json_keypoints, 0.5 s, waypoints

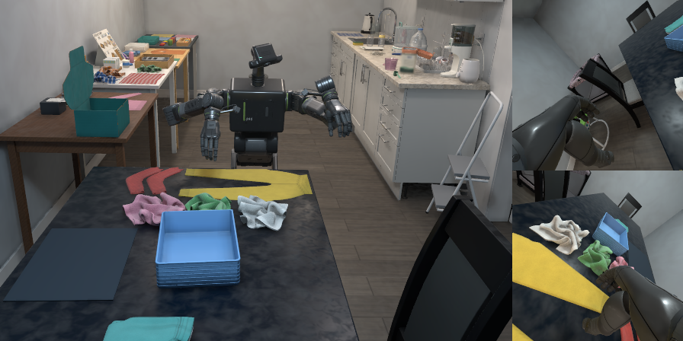R 680 -187 910, 0 0 -100, 100 -2 0, 68, tips 15 8 125, 21 93 126, 4 88 125, -12 89 122, -27 91 108. L 755 298 1032, 25 9 -96, -92 -29 -27, 73, tips 15 -2 125, 21 -90 126, 4 -90 125, -12 -89 122, -27 -88 109. Base. Camera 2671 -64 1632, -93 2 -37, 2 100 2
{"right": {"points": [679.9, -187.0, 1030.2, 636.0, -186.3, 910.2, 723.8, -188.0, 910.2], "thumb": [15.3, 7.8, 124.9], "index": [20.6, 93.0, 126.4], "middle": [4.1, 88.4, 125.2], "ring": [-12.3, 89.1, 121.6], "little": [-27.5, 90.6, 108.5]}, "left": {"points": [724.5, 287.2, 1147.0, 712.5, 284.9, 1019.0, 797.7, 311.7, 1044.1], "thumb": [15.0, -2.1, 124.7], "index": [20.9, -89.6, 125.6], "middle": [4.1, -90.2, 125.2], "ring": [-12.3, -89.0, 121.5], "little": [-27.2, -88.1, 109.5]}, "base": [0.0, 0.0, 0.000]}

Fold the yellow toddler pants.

{"right": {"points": [711.8, -224.6, 1017.1, 677.0, -224.7, 897.2, 746.2, -224.8, 897.0], "thumb": [14.9, 12.0, 124.4], "index": [20.6, 85.2, 125.5], "middle": [4.2, 80.5, 125.3], "ring": [-12.3, 81.8, 121.6], "little": [-27.4, 82.2, 109.1]}, "left": {"points": [744.9, 206.1, 1093.2, 729.0, 202.8, 968.5, 800.7, 221.8, 981.6], "thumb": [15.1, -13.6, 124.1], "index": [20.9, -82.3, 125.6], "middle": [4.2, -83.6, 125.2], "ring": [-12.3, -81.2, 121.5], "little": [-27.9, -85.4, 109.3]}}
